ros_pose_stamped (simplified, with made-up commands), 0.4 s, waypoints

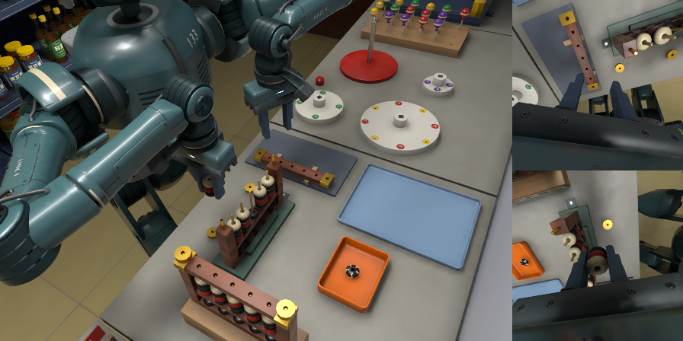R 309 -103 175, 0 0 -100, -98 -17 0, 27. L 298 100 178, 1 0 -100, -34 -94 0, 42. Base. Camera 743 -386 744, -51 47 -72, 74 67 -8
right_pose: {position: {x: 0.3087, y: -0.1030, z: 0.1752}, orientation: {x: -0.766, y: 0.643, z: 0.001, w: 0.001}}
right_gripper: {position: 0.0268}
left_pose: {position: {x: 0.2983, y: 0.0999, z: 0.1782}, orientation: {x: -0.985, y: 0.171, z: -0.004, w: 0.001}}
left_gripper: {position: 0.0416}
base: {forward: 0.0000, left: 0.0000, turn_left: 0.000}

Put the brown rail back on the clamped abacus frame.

right_pose: {position: {x: 0.3497, y: -0.0499, z: 0.1689}, orientation: {x: -0.766, y: 0.643, z: 0.002, w: 0.004}}
right_gripper: {position: 0.0140}
left_pose: {position: {x: 0.2880, y: 0.1305, z: 0.1425}, orientation: {x: -1.000, y: 0.019, z: -0.004, w: 0.001}}
